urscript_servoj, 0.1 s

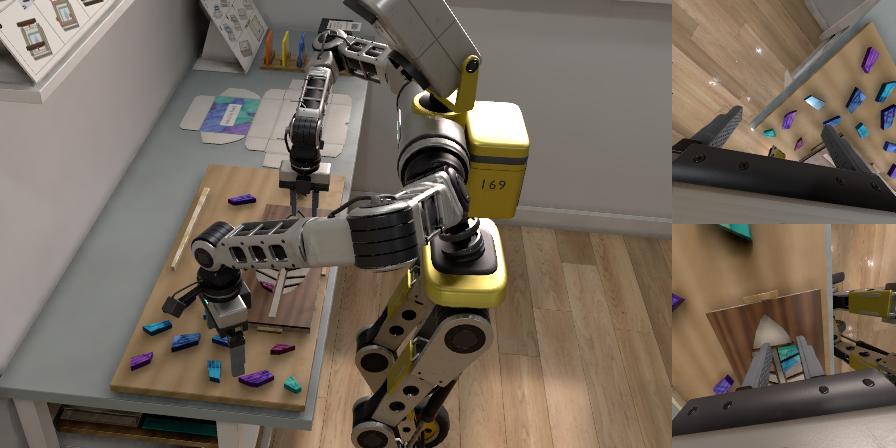R joints 80 48 -104 131 71 -79 -3, 301 -151 72, 0 0 -100, -100 2 0, 35. L joints -32 119 15 109 -72 65 -123, 386 379 171, 0 1 -100, 50 -87 -1, 110. Torso joints 430. Base. Camera 180 1257 1097, 3 -80 -60, -100 -6 3
servoj([1.4048, 0.8349, -1.8137, 2.2838, 1.2374, -1.3720, -0.0569]) # right
rq_move(174) # right
servoj([-0.5567, 2.0759, 0.2646, 1.9102, -1.2566, 1.1268, -2.1414]) # left
rq_move(0) # left
set_torso([0.430])
set_base([0.000, 0.000, 0.0000])

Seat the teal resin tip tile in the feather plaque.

servoj([1.4374, 0.9973, -1.8102, 2.2975, 1.2738, -1.3591, -0.2384]) # right
rq_move(100) # right
servoj([-0.5560, 2.0760, 0.2645, 1.9110, -1.2568, 1.1270, -2.1405]) # left
set_base([0.000, 0.000, 0.0004])
